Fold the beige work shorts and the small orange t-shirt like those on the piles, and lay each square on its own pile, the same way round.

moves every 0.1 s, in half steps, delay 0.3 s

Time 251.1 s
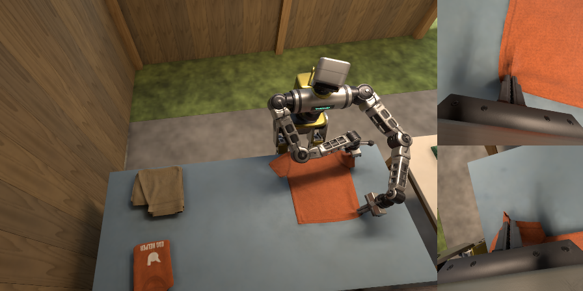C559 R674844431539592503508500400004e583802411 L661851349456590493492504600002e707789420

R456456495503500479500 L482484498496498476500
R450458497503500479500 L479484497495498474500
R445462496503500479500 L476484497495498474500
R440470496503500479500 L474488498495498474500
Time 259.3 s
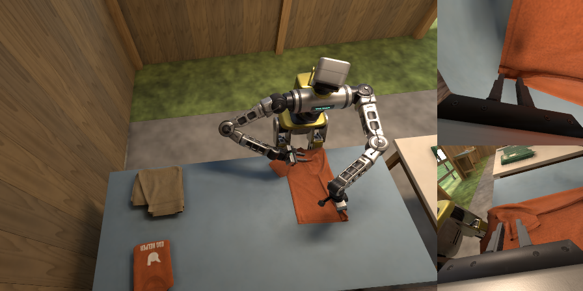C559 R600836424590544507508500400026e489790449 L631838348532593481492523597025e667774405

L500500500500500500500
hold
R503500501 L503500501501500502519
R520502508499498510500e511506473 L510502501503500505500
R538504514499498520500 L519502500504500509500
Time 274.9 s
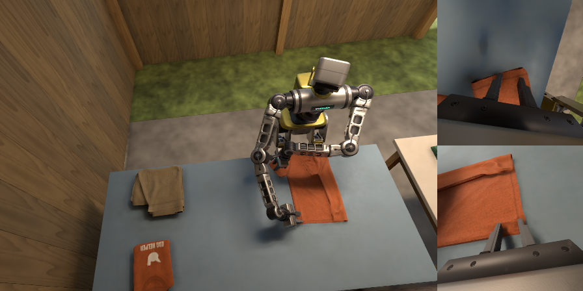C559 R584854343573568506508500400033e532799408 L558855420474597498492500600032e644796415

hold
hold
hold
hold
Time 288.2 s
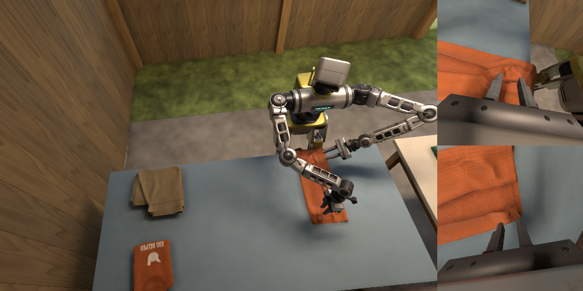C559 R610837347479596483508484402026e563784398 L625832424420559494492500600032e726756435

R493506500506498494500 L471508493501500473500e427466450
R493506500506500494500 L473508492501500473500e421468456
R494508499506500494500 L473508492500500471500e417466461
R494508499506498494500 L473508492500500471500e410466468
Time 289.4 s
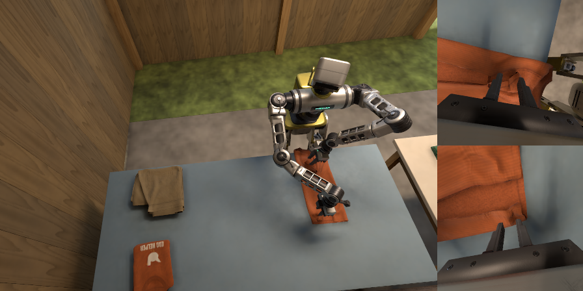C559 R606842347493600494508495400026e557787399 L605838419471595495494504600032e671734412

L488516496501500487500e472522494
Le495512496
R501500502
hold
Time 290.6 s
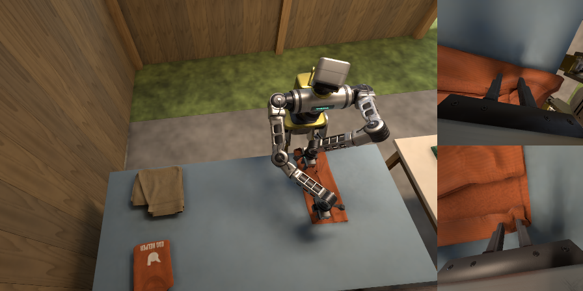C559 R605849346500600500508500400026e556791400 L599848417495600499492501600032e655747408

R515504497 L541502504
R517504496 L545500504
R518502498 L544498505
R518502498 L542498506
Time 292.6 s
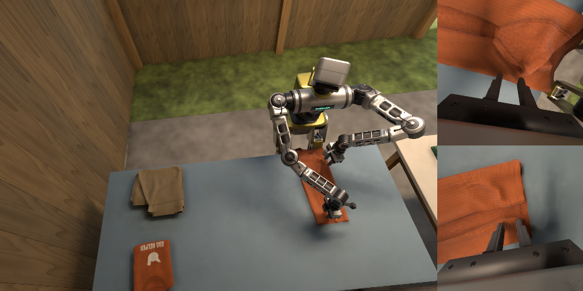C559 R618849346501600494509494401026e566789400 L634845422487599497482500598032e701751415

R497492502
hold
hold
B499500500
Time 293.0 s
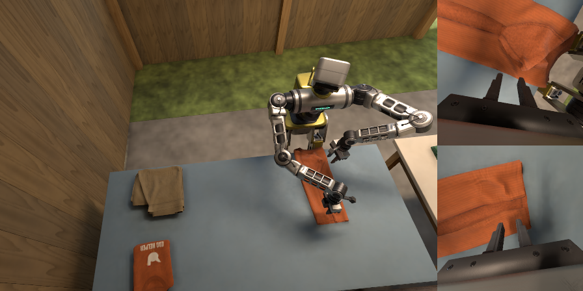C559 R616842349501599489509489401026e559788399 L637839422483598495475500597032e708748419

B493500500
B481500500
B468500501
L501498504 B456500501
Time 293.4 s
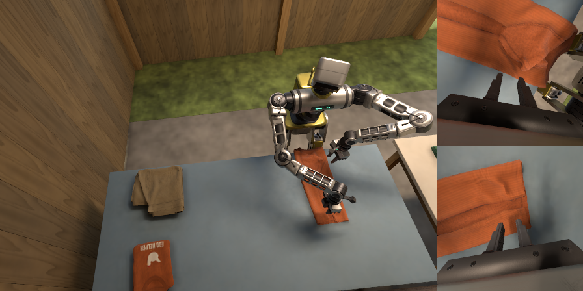C559 R616841349501599489509489401026e559788399 L637839422483598496475500597032e708748420

B448500501
B442500501
B439500502
B440500502
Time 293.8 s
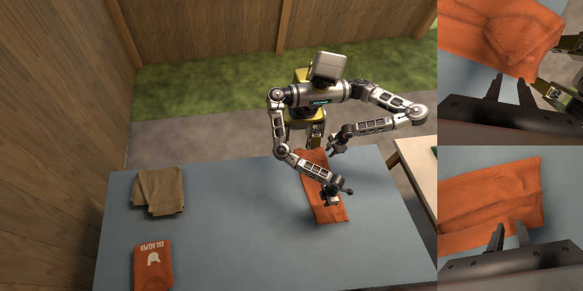C559 R616842361501599489509489401026e558788412 L636839435483598496474500597032e707748433

B444500501
B451500501
B460500501
B472500501
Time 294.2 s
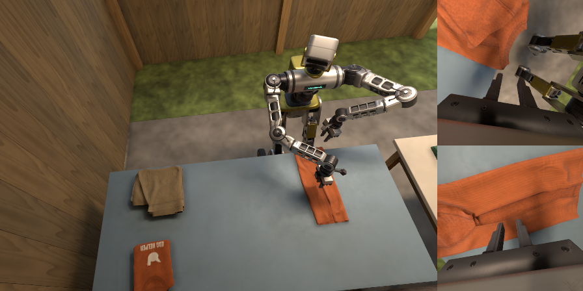C559 R614841385501599489509489401026e556788438 L634839458483598495474500597032e705748459

B485500500
hold
hold
hold
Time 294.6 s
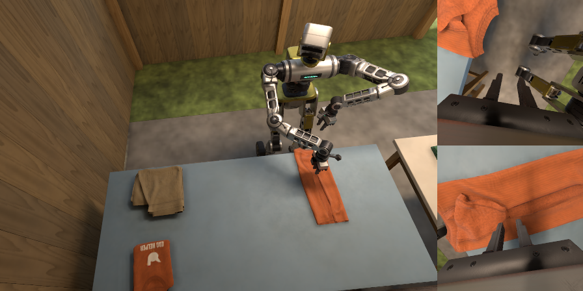C559 R613841407501599489510489401026e555788456 L632839480483598495474500596032e704748478

hold
hold
hold
hold
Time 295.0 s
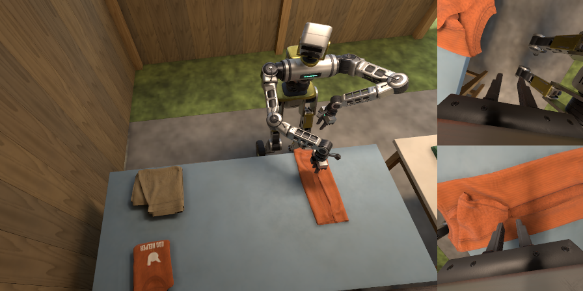C559 R613842407501599489510489401026e555788457 L632839481483598495474500596032e703748479

Le514526503
Le529554507
Le531566511
Le528568513
Le523564513
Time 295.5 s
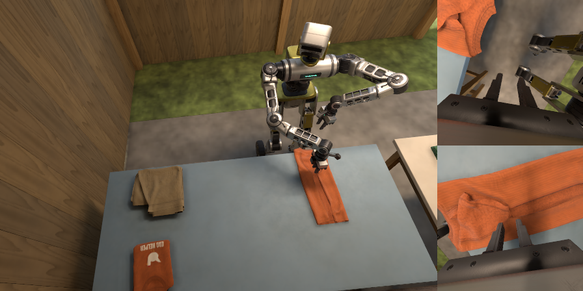C559 R613841407501599489510489401026e555788457 L632839481483598495474500597032e705750479

Le520564516
Le515564516
Le511564517
Le507562517
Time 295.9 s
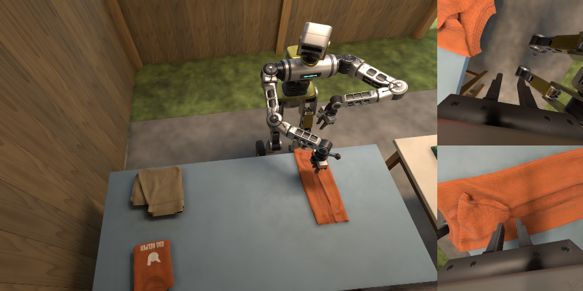C559 R613842407501599489510489401026e555788457 L632839481483598495474500596032e711764482

Le502560518
Le502560521
Le497560521
Le495560522
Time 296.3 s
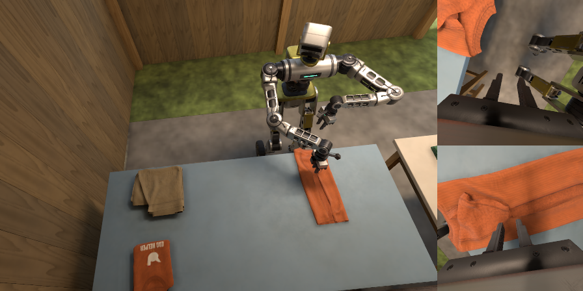C559 R613842407501599489510489401026e555788457 L632839481483598496474500596032e714778486

Le491560523
R500500500500500500540 L499500498500500500540e488558522
R492494510497498495540 L499494484494502502540e494536516
R480486525492498488540 L501488466488506503528
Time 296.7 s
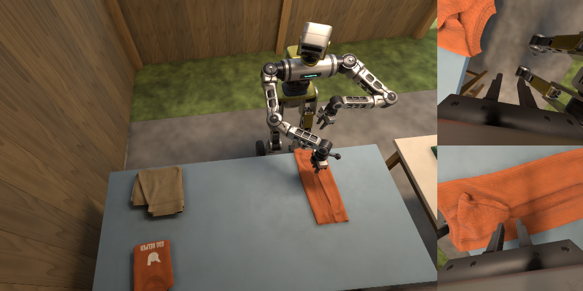C559 R613841407501599489510489401026e555788457 L633839481483598496474500596032e713792490

R473482535490498485517 L503486453483508507500
R472482538491496482500 L502486448481510508500
R473482539491494482500 L502486448480510506500
R471484540490496481500 L502488448480510506500
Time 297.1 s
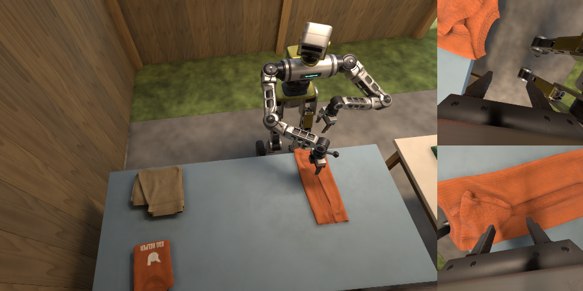C559 R611840410506599486510486402067e548789458 L633838477482598492476504597074e712799494

R471486540488496479500 L501490451478510507500
R474488541488494479500 L502492456477510508500
R477490541487494480500 L501492461478510510500
R478490543487494480500 L501494466478512510500
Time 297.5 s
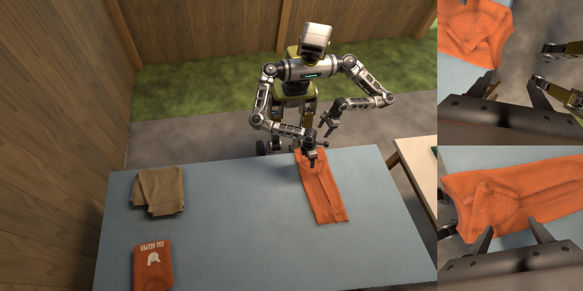C559 R604836419520596478510476404075e529793462 L633835466475595479483517597074e715797495

R481492544488494479500 L500496474477512508500
R483494540486496478500 L498496482476510506500
R484500542479496483500 L498498489473508506500
R486504540472494487500 L498504497469506504500
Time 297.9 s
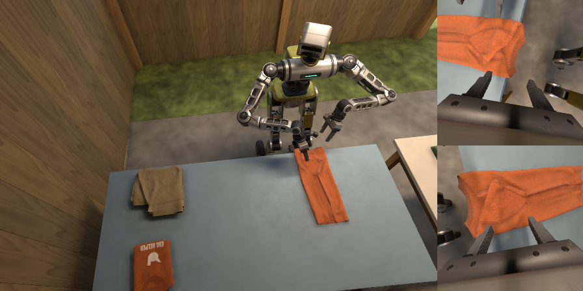C559 R599833428535588470510464407075e513796472 L633833457466588466489532594074e719796499

R489506541468494492500 L499508503465506501500
R489512541467496493500 L499512506465506501500
R490512533474496493500 L494512506473506503500e501536549
R494508520483496497500 L493508507481504503500e488558558
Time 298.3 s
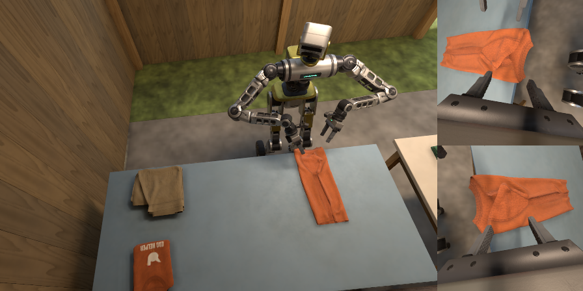C559 R596833437548577458508448415075e501798483 L633833454460577451493551586074e722797506

R496506512489498498500 L501506504487500502500e479566566
R508504516489496495500e500534536 L491502504487504502500e457584576
R511504517488494493500e514570565 L481498503487506502500e427602593
R499506513489498498500e522584591 L501508502488500500500e403600619
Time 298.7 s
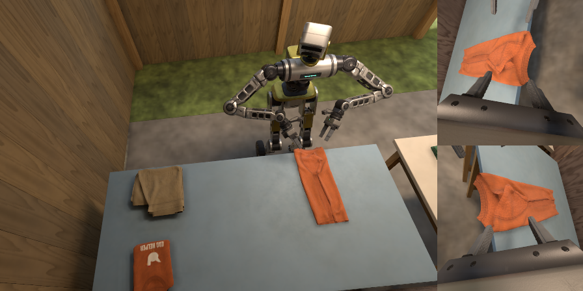C559 R594835444552565445508432427075e495800493 L632835456456565438496568573074e722805517

R493508512487500499500e538590612 L519520504490496499500e405572625
R493512514486500497500e560594638 L519522507487498499500e419544606
R487516513483500497500e562572639 L509518506484500498500e438522581
R485518514484500498500e546538613 L503514508483500499500e460506562
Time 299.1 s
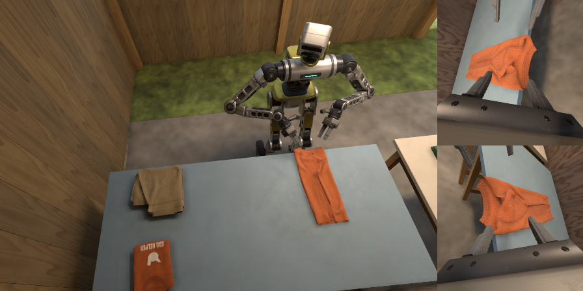C559 R594836448556559442507426433075e497813507 L630836456454558433496574567074e708825538

R489518517481500496500e533514598 L500516507479502502500e476494559
R494520520474498493500e521498594 L499520510472504501500e485486560
R494522520470496494500e512488581 L502522511469504501500e489484555
R493522519469498496500e507486562 L501524509468502499500e491486544
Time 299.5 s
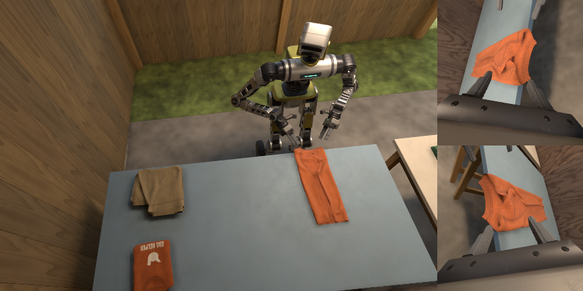C559 R592839451558550436506419442075e509827534 L633840458455551427496581558074e695831557

R493522514472500497500e506488546 L503522508470500498500e492488532
R494524513473500496500e505490533 L503520508473500499500e497490521
R496524512473500496500e503492519 L502522506474500498500e502492511
R497524509474498498500 L502524506474500498500
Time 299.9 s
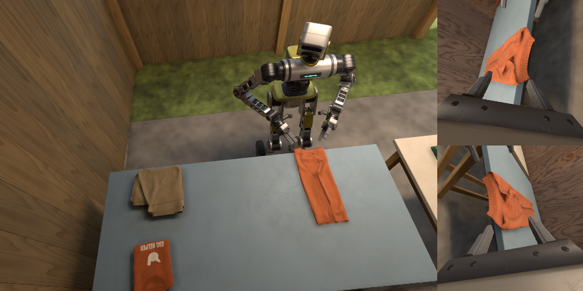C559 R591843455560533428504408461075e512826551 L633845460452533418497592539074e692828569

R496524508476500497500 L504522507477500498500
R497524507477500498500e497502492 L504520507477500498500e519498485
R497524507479500497500e492504481 L503520505477500498500e525500476
R497524502479500497500e491506475 L505520504480500499500e521502474
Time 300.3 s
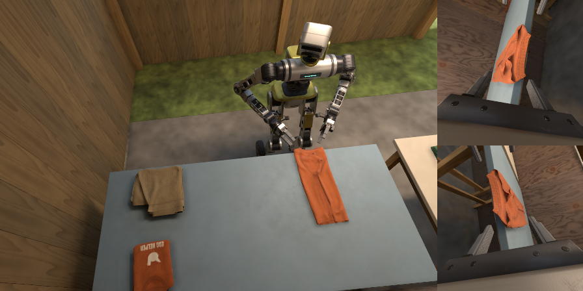C559 R590849458561517423502402480075e513824556 L634850461453517413499598520074e692826571

R498518501484500498500e494506480 L502514503484500498500e514502481
L501506502
hold
R500500500
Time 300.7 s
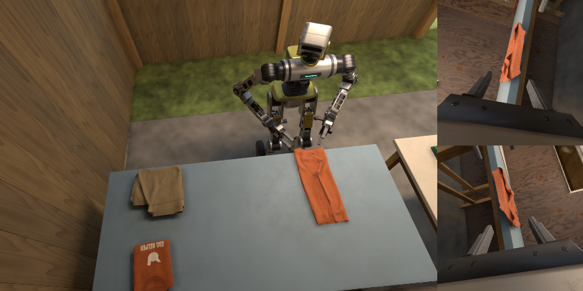C559 R589854459561502421500400497075e512825553 L635855463453502412499600503074e697826567

hold
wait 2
R501500497
L499500498
hold
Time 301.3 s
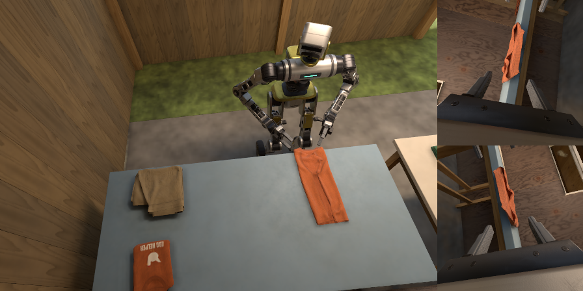C559 R589855459561500421500400500075e512825551 L635855463453500412500600500074e698826566

hold
hold
R501500497 L501500497
R503498493 L498500494
R503500491 L498500489
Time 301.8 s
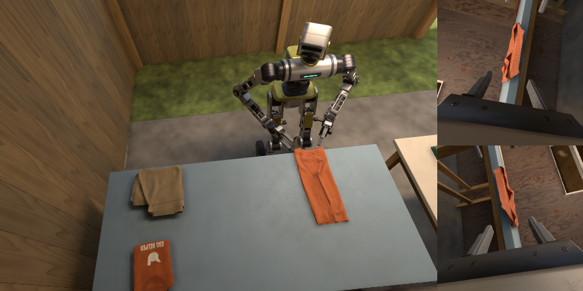C559 R589855459561500421500400500075e512825551 L635855463453500412500600500074e697826566

R505500489 L497500488
R506500491e500504488 L498500489
R506500491e498502487 L496500491e506502487
R503500491 L496500491e505502485
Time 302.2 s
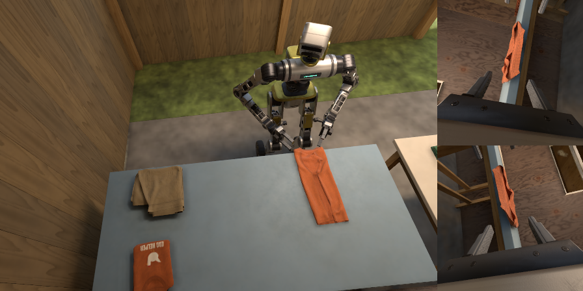C559 R589855457561500421500400500075e512826550 L634855461453500412500600500074e697827565

R503500491 L498500489
R505500489 L498500489
R505500489 L497500488
R505500489e498504487 L498500489
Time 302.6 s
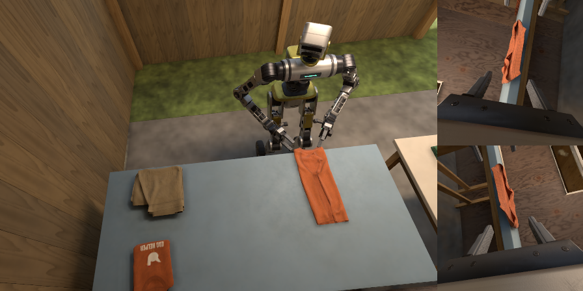C559 R590855455561500421500400500075e512827548 L634855459453500412500600500074e697828562

R503500491498500501500e497502485 L498500489e506502487
R503500491e500502488 L498500489
R505500489e503504491 L498500489
R505500489e503504491 L496500491
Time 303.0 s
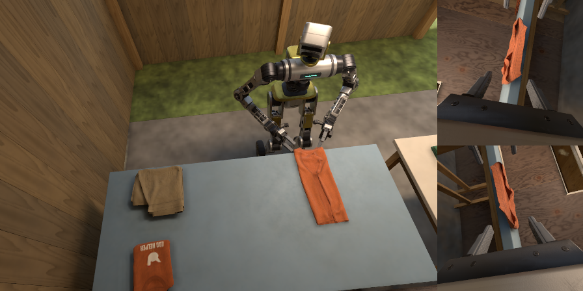C559 R591855453561500421500400500075e513828546 L633855457453500412500600500074e697829561

R505498489e502504492 L495500489
R505498489e502504492 L497500488
R503500491e502504492 L498500489e505502485
R503500491e501502490 L498500489
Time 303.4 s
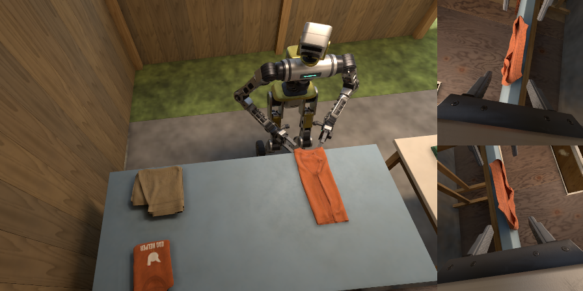C559 R592855451561500421500400501075e513828543 L633855454453500412500600500074e697829558

R505500489e501502490 L498500489
Re501502494
L499500498
hold
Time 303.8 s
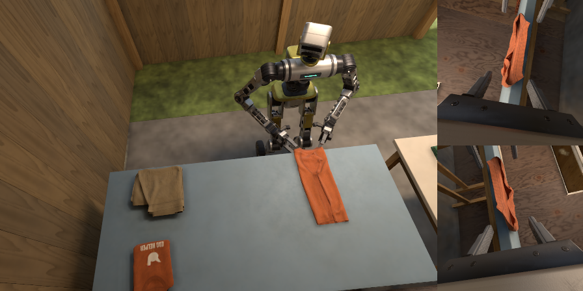C559 R593855448561500421500400501075e514829541 L632855451453500412500600500074e697830555

hold
R500500500500500500460 L500500500500500500460
R500500500500500500460 L500500500500500500460
R500500500500500500460 L500500500500500500460
R500500500500500500461 L500500500500500500460
L500500500500500500467
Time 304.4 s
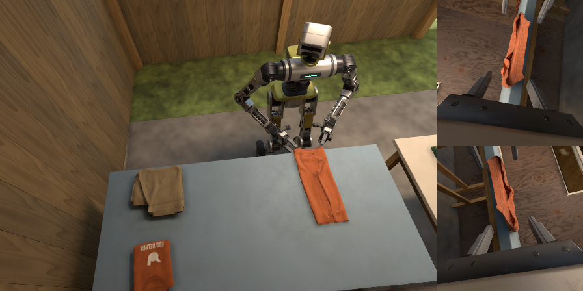C559 R594855448561500421500400501071e514830540 L632855451453500412500600500073e696831555

hold
hold
hold
hold
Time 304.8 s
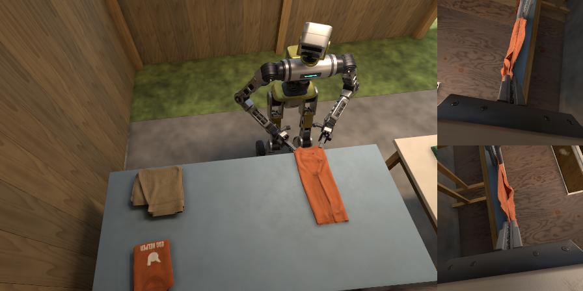C559 R594855448561500421500400501003e514830540 L632855451453500412500600500003e696831555

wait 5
R500494500510500501500 L500494500508500502500
R499488498518500502500e502498518 L499488498518500502500
R501484497523500502500e513502527 L499484498523500502500
R502484496523500502500 L501484497523502502500
R502482496523500502500 L502482496523502502500
R501482494524500501500 L501482494526500502500
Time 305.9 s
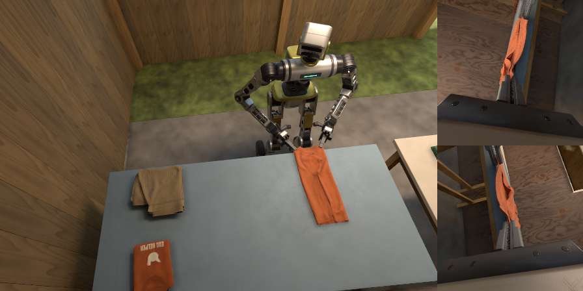C559 R594854448561506421501400493003e514829542 L631854451453506412499600507003e695831557

R500482493527500501500 L500482493528500503500
R500482493528500503500e573520519 L500482493528500503500
R501480490529500505500e569520503 L502480492528500503500
R501480487531500504500e553520479 L502480489530500502500e447518470
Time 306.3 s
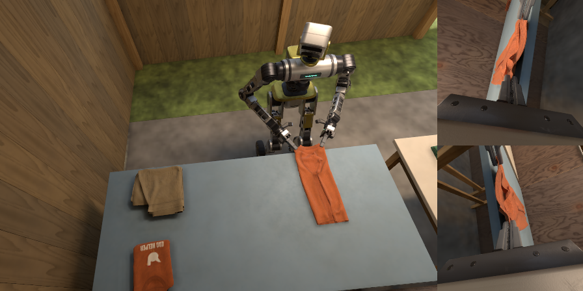C559 R594850447561520424502403476003e523832550 L632850450452521415498597525003e683833564

R500480486531500504500 L502480484532500501500
R502478484531500504500 L501478483530500502500
R503476483531500504500e513516432 L501478483531500504500
R502476482531500504500e506512422 L502476482533500502500
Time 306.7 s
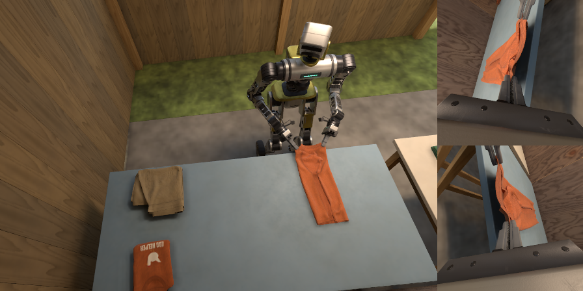C559 R594846445561536429504410458003e536836550 L632846448451535420496590542003e670837561

R501476480531500504500e512510416 L501474480533500502500
R501476480533500502500e517506410 L501474480533500502500
R502474477533500502500e518498407 L503476479531502504500
R502474477531500504500e518490407 L502474477531502504500
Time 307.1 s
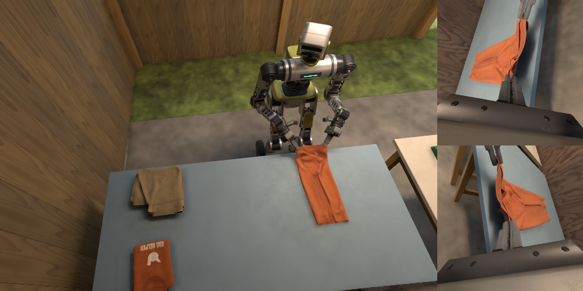C559 R594841441560552439505422438003e540840535 L632841444451552430494578562003e666840546

R503476476531500504500 L501476476530500502500e512482406
R502476474531498504500e504476409 L501476476530500502500e527476410
R502478474529498505500e488468412 L504480473530500502500e533470416
R501482473528500503500e483464420 L503482472530502502500e532464421
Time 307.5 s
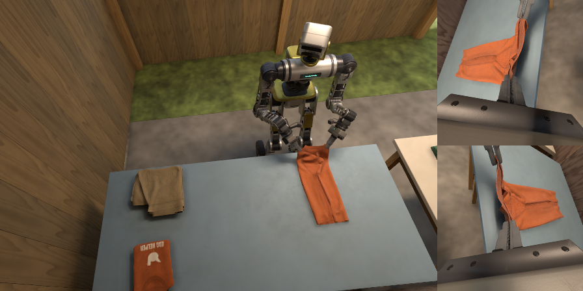C559 R595834436558568456506442419003e544839515 L633834439449568447493558581003e665840526

R503484472528500503500e488462427 L503482472528502503500e529462428
R503484472527500501500e490458430 L503482472528500503500e526460435
R502484470526500502500e489456436 L503486472527500504500e523458440
R502486470526500502500e489454440 L504486469526500502500e521456445
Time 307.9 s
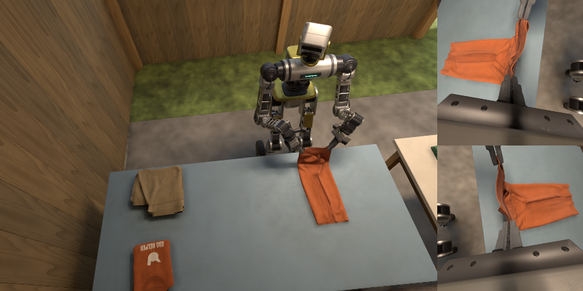C559 R595829430557578473508462408003e543833496 L633830433448578464493538592003e671833507

R502488470526500502500e493454445 L502486470523500502500e519454449
R504488469523500502500e494454451 L502488470523500502500e517454453
R503488472520500501500e495454456 L503490472521500503500e516454458
R502490474518500502500e497458463 L502490474518500502500e513458465
